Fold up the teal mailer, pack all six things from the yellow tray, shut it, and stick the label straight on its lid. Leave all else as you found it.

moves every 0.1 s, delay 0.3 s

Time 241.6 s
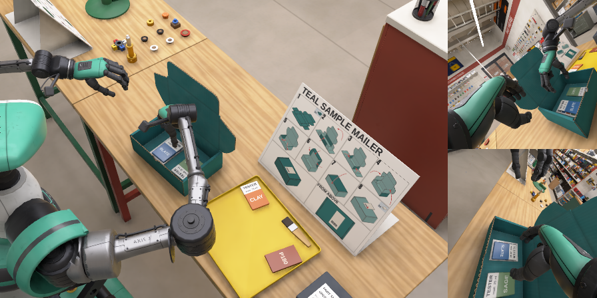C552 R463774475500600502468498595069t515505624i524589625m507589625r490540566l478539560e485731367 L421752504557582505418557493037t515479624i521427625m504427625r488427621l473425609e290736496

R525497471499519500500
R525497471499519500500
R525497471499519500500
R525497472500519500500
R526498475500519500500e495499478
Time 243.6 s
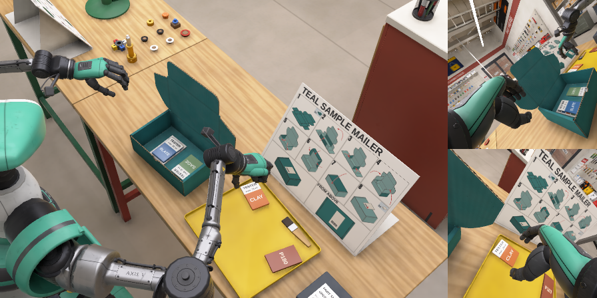C552 R522779437501600501590499543069t515505624i524589625m507589625r490540566l478539560e483731342 L421752504557582505418557493037t515479624i521427625m504427625r488427621l473425609e290736496

hold
hold
hold
hold
R500517504
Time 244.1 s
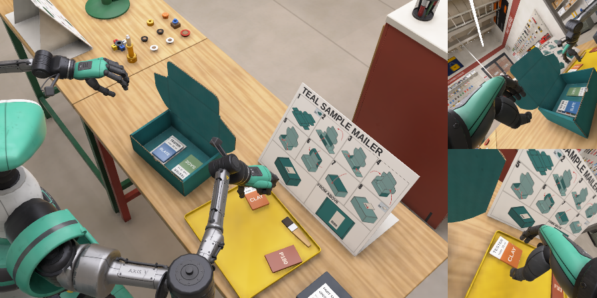C552 R524789437502600501592498539069t515505624i524589625m507589625r490540566l478539560e484733343 L421752504557582505418557493037t515479624i521427625m504427625r488427621l473425609e290736496

R500532507500499500500
R500529506
R500515502
R500509500
R500508499
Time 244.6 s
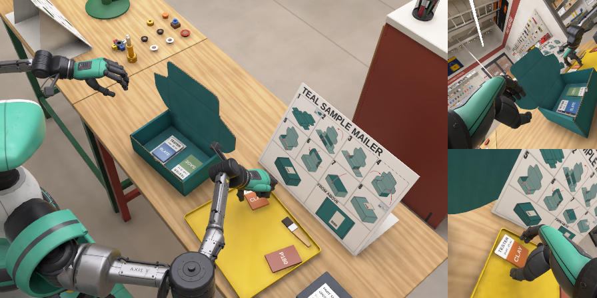C552 R524798439501600501592498540069t515505624i524589625m507589625r490540566l478539560e484736346 L421752504557582505418557493037t515479624i521427625m504427625r488427621l473425609e290736496

hold
hold
Rm499500500
Rt500506500i500494500m500494500
Rt501512500i500488500m500489500
Rt501513500i500487500m500488500
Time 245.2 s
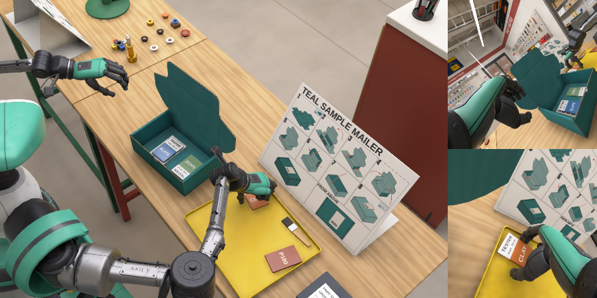C552 R524801439502600501591498540069t514505624i524589625m507589625r490540566l478539560e484737346 L421752504557582505418557493037t515479624i521427625m504427625r488427621l473425609e290736496

R500504499t501513500i500489500m500488500
Rt501500500i499500500m500495500
Rt501506500i499499500m500499500l501500499
Rt501512499i499496499m500498499r500500497l501500497
Rt501518499i499493499m500496499
Rt501517499r500500497
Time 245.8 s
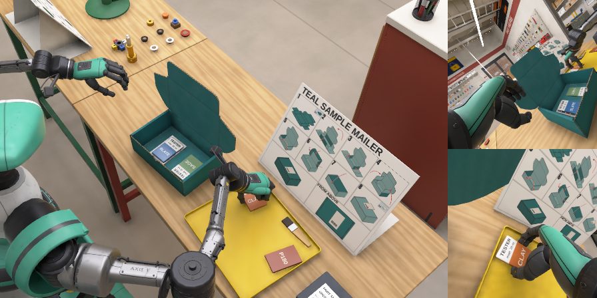C552 R524800439502600501591498540055t515508624i524578626m507578625r490540566l478539560e484737346 L421752504557582505418557493037t515479624i521427625m504427625r488427621l473425609e290736496

Rt501517499i500492500m500493499r500500497l501500498
Rl501500498
Ri500492499r500500497l501500498
Rr500500497l500500498
hold
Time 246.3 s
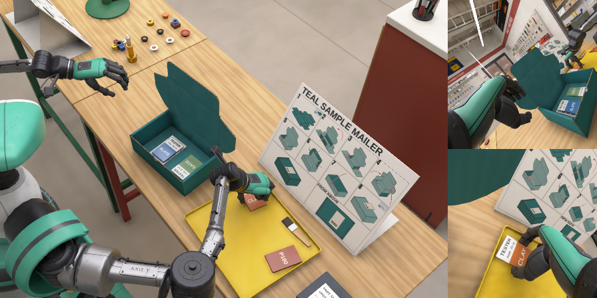C552 R524800439501600501591498540053t514509624i524577626m507578625r490540561l479539556e484737346 L421752504557582505418557493037t515479624i521427625m504427625r488427621l473425609e290736496

R500501499i499493499r500501497l500500498
R500495499
R501484500
R500470500t502517498r500501499l500501499
R499471500e499487497
R499485500e500492501
Rm499493498r499501499l500501499
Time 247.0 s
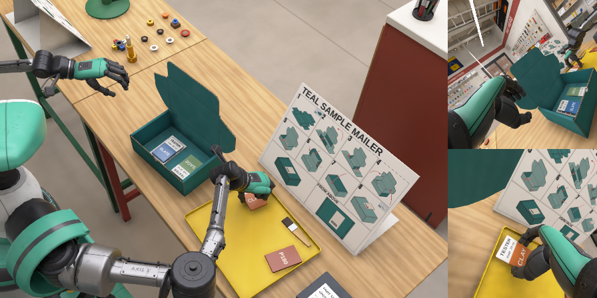C552 R525796439501600501592498540053t514510624i524578625m507578625r490540558l479540553e484735345 L421752504557582505418557493037t515479624i521427625m504427625r488427621l473425609e291736496

hold
hold
R498477500500499500500r500502499l500501499
R493457500500497500500
R478458501500492500500
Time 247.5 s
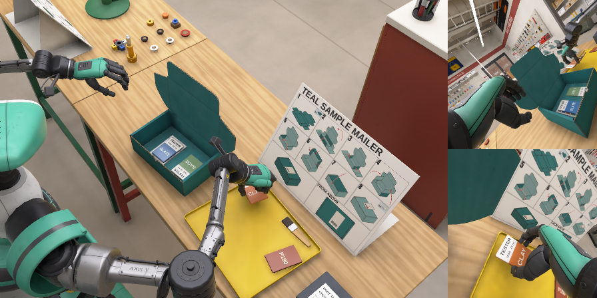C552 R524791439502600501592498540053t515510624i524578625m506578625r490542556l478541551e484733345 L421752504557582505418557493037t515479624i521427625m504427625r488427621l473425609e291736496

R462473502499487500500
R452484503500484500500
R449490505500483501500e497494490
R449494511500485501500t500516499
R451496519500488501500
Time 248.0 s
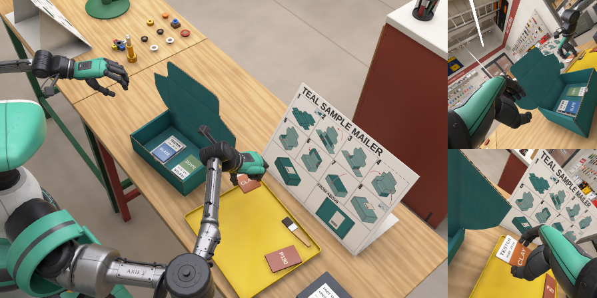C552 R513775440502600501585498553053t515510624i524578625m506578625r490543556l478542551e483730340 L421752504557582505418557493037t515479624i521427625m504427625r488427621l473425609e291736496

R454500528499493501500
R459502534499497500500
R462504537500499500500e503491543
R465507537e500493545
R472521530e499500538
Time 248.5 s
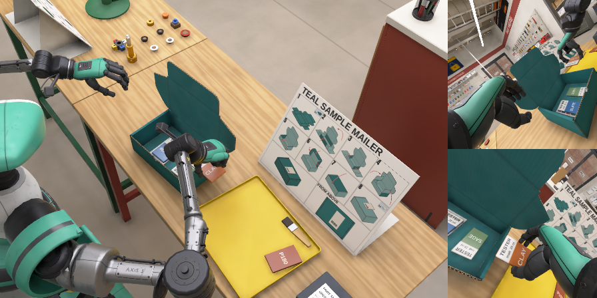C552 R487772450501600501572498569053t515510624i524578625m506578625r490543556l478542551e484727350 L421752504557582505418557493037t515479624i521427625m504427625r488427621l473425609e290736496

R481536521
R490547512
R496548506
R499535502
R500518500
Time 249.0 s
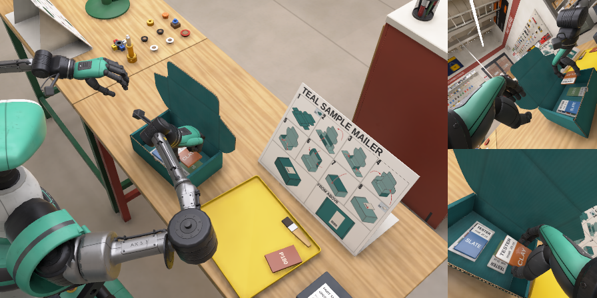C552 R472784466501600501572499570053t515510624i524578625m506578625r490543556l478542551e484729369 L421752504557582505418557493037t515479624i521427625m504427625r488427621l473425609e290736496

R500510499
R500508499t500513499i500494499m500495499
R500505500t500504500i500498500m500498500
Rt500499500i500501500m500501500
Rt500499500i500501500m500501500
